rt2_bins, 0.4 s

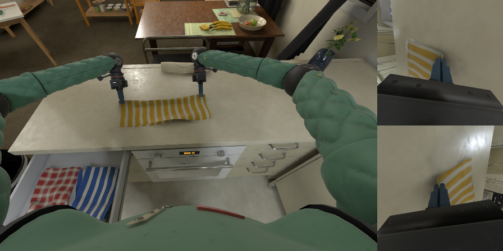R 795 -72 938, -58 -6 -81, -81 -9 59, 2. L 744 378 937, -58 -6 -81, 81 8 -59, 3. Base. Head 0 55. Camera 132 2 1578, 57 0 -82, 0 -100 0

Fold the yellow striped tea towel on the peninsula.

0 144 130 128 130 123 128 255 144 130 128 128 124 128 248 128 128 128 128 128
